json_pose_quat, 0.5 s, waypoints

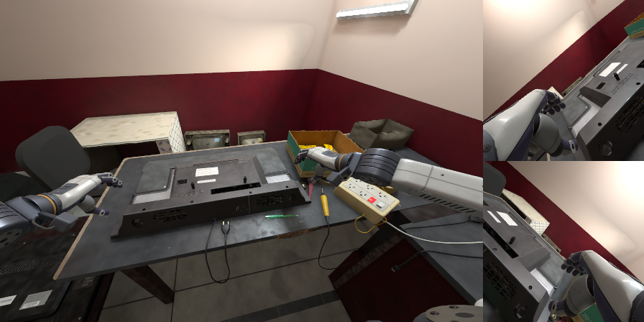R 512 -323 191, 37 10 -93, 89 26 38, 66, tips 15 6 125, 21 87 125, 4 87 125, -12 88 121, -27 90 109. L 511 307 191, 37 -11 -92, -89 25 -39, 67, tips 15 -6 124, 21 -87 125, 4 -88 125, -12 -88 121, -28 -90 109. Base. Camera 134 -17 581, 76 -15 -63, -19 -98 0
{"right": {"position": [0.512, -0.323, 0.191], "rotation": [0.118, 0.590, 0.784, 0.153], "gripper": 0.066, "thumb": [0.015, 0.006, 0.125], "index": [0.021, 0.087, 0.125], "middle": [0.004, 0.087, 0.125], "ring": [-0.012, 0.088, 0.121], "little": [-0.027, 0.090, 0.109]}, "left": {"position": [0.511, 0.307, 0.191], "rotation": [0.118, -0.591, 0.782, -0.160], "gripper": 0.067, "thumb": [0.015, -0.006, 0.124], "index": [0.021, -0.087, 0.125], "middle": [0.004, -0.088, 0.125], "ring": [-0.012, -0.088, 0.121], "little": [-0.028, -0.090, 0.109]}, "base": [0.000, 0.000, 0.000]}

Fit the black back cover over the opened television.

{"done": true}
